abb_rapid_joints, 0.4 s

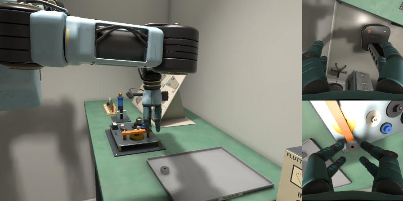R joints 86 27 -98 95 -97 81 -159, 470 -73 76, 3 -3 -100, 66 75 0, 31, tips 18 -24 131, 19 23 131, -19 23 131, -19 -23 131. L joints 118 103 -88 133 -73 116 -56, 281 382 273, 0 0 -100, 0 -100 0, 112, tips 19 66 131, 19 -66 131, -19 -66 131, -19 66 131. Torso joints 683. Base. Camera 11 -693 373, 57 78 -26, 81 -58 2
T_ROB_R: MoveAbsJ [86.1,27.0,-98.1,95.2,-97.1,81.5,-159.5], vmax, fine, tool0;
T_ROB_R: g_MoveTo 31.2;
T_ROB_R: Set_thumb [18.4,-24.1,130.5];
T_ROB_R: Set_index [18.6,23.4,130.6];
T_ROB_R: Set_middle [-18.6,23.1,131.0];
T_ROB_R: Set_ring [-18.6,-23.1,130.9];
T_ROB_L: MoveAbsJ [118.2,103.1,-87.8,133.3,-73.2,115.6,-56.0], vmax, fine, tool0;
T_ROB_L: g_MoveTo 111.7;
T_ROB_L: Set_thumb [18.6,66.1,131.0];
T_ROB_L: Set_index [18.6,-66.1,131.0];
T_ROB_L: Set_middle [-18.6,-66.1,131.0];
T_ROB_L: Set_ring [-18.6,66.1,131.0];
Set_torso [682.6];
Set_base [0.0,0.0,0.0];

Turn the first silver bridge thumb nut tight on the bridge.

T_ROB_R: MoveAbsJ [86.1,26.8,-98.2,95.1,-97.1,81.4,-161.4], vmax, fine, tool0;
T_ROB_R: g_MoveTo 27.2;
T_ROB_R: Set_thumb [18.4,-19.1,130.6];
T_ROB_R: Set_index [18.6,18.7,130.6];
T_ROB_R: Set_middle [-18.6,20.7,131.0];
T_ROB_R: Set_ring [-18.6,-20.7,130.9];
Set_base [-0.1,0.0,0.0];
